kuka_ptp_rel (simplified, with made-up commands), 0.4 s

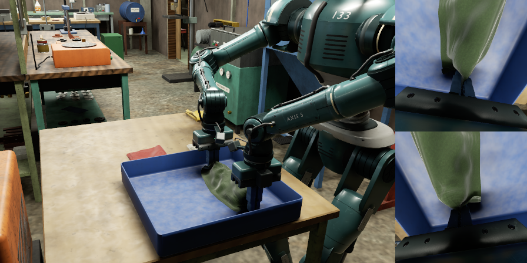R joints 60 27 -87 97 63 -84 -16, 409 -78 19, -2 -1 -100, 100 -6 -2, 3. L joints 86 33 -120 101 79 -60 -23, 419 149 19, 1 1 -100, -100 8 -1, 4. Torso joints 437. Base. Camera 891 757 518, -43 -83 -37, -89 45 2

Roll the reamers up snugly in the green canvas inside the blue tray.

R: PTP_REL {A1 0.88, A2 -1.31, A3 0.98, A4 -5.35, A5 1.16, A6 0.91, A7 -4.23}
R: GRIP(5.0)
L: PTP_REL {A1 -0.70, A2 -1.96, A3 1.64, A4 -6.19, A5 3.10, A6 -0.49, A7 -5.00}
L: GRIP(4.7)
